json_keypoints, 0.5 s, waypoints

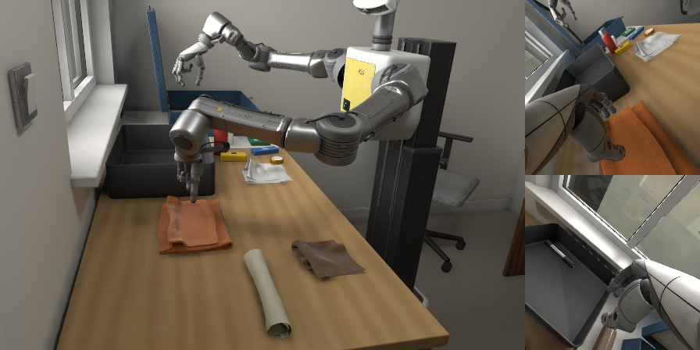R 661 -294 283, 0 0 -100, 99 10 0, 39, tips 14 23 134, 26 78 135, 7 78 135, -11 43 71. L 699 248 73, 0 -2 -100, 0 100 -2, 63, tips 12 -11 134, 26 -90 135, 7 -91 135, -11 -43 71. Base. Camera 794 1342 551, -24 -90 -36, -97 24 5
{"right": {"points": [660.9, -293.4, 402.8, 631.4, -296.9, 282.9, 690.1, -291.0, 282.8], "thumb": [14.1, 23.1, 134.1], "index": [25.8, 78.2, 135.2], "middle": [6.8, 78.3, 135.0], "ring": [-10.6, 43.1, 71.4]}, "left": {"points": [699.8, 250.3, 193.1, 699.5, 290.1, 72.4, 699.2, 206.8, 73.7], "thumb": [12.2, -11.3, 133.5], "index": [25.5, -90.5, 135.2], "middle": [6.7, -91.1, 135.4], "ring": [-10.6, -43.4, 71.1]}, "base": [0.0, 0.0, 0.000]}

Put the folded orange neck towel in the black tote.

{"right": {"points": [660.8, -293.3, 402.9, 631.5, -296.7, 283.0, 689.8, -290.8, 282.9], "thumb": [14.3, 23.1, 134.1], "index": [25.8, 77.8, 135.2], "middle": [6.7, 77.8, 135.0], "ring": [-10.6, 42.9, 70.7]}, "left": {"points": [700.3, 250.0, 148.5, 701.2, 289.7, 27.8, 700.1, 206.3, 29.2], "thumb": [12.5, -11.0, 133.5], "index": [25.5, -90.7, 135.2], "middle": [6.7, -91.4, 135.5], "ring": [-10.6, -43.4, 71.2]}}
